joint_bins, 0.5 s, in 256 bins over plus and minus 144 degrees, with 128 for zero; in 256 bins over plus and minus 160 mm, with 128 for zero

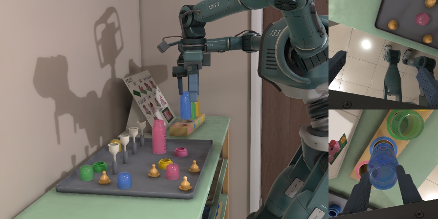R joints 92 76 -95 81 -89 87 -120, 445 -518 184, 0 0 -100, -82 -57 -1, 39. L joints -30 123 39 121 117 -79 48, 367 273 294, 0 0 -100, 0 -100 0, 110. Torso joints 387. Base. Camera 314 1415 468, 12 -98 -19, -99 -11 -3

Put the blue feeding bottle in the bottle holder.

124 127 127 127 128 123 128 78 128 128 128 128 128 128 128 255 128 128 128 128
